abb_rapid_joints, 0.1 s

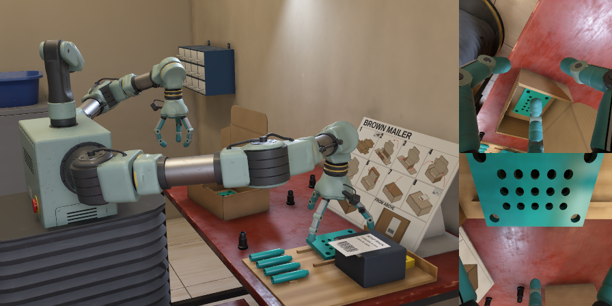R joints 98 41 -100 67 -109 103 29, 605 -311 55, 1 11 -99, -81 58 6, 142, tips 0 -100 135, 86 49 135, -86 50 135. L joints 105 57 -82 108 -126 136 59, 440 310 170, 0 0 -100, 55 83 0, 67, tips 0 41 144, 36 -20 144, -36 -20 144. Torso joints 182. Base. Camera -209 -1326 604, 44 86 -26, 88 -47 -3
T_ROB_R: MoveAbsJ [98.4,40.6,-99.7,67.0,-109.1,102.7,29.3], vmax, fine, tool0;
T_ROB_R: g_MoveTo 142.1;
T_ROB_R: Set_thumb [0.0,-99.6,134.6];
T_ROB_R: Set_index [86.1,49.5,135.5];
T_ROB_R: Set_middle [-86.4,49.5,135.2];
T_ROB_L: MoveAbsJ [105.1,56.8,-81.8,108.0,-126.5,136.0,59.3], vmax, fine, tool0;
T_ROB_L: g_MoveTo 66.9;
T_ROB_L: Set_thumb [0.0,41.4,143.6];
T_ROB_L: Set_index [36.1,-20.4,143.9];
T_ROB_L: Set_middle [-36.1,-20.4,143.7];
Set_torso [182.2];
Set_base [0.0,0.0,0.0];

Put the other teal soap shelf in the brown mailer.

T_ROB_R: MoveAbsJ [96.2,40.8,-99.2,67.5,-109.3,100.4,30.5], vmax, fine, tool0;
T_ROB_R: g_MoveTo 141.7;
T_ROB_R: Set_thumb [0.0,-100.1,135.5];
T_ROB_R: Set_index [86.5,49.6,135.3];
T_ROB_R: Set_middle [-86.5,49.5,135.1];
T_ROB_L: g_MoveTo 66.5;
T_ROB_L: Set_thumb [0.0,41.2,143.6];
T_ROB_L: Set_index [36.0,-20.3,144.0];
T_ROB_L: Set_middle [-36.1,-20.2,143.7];
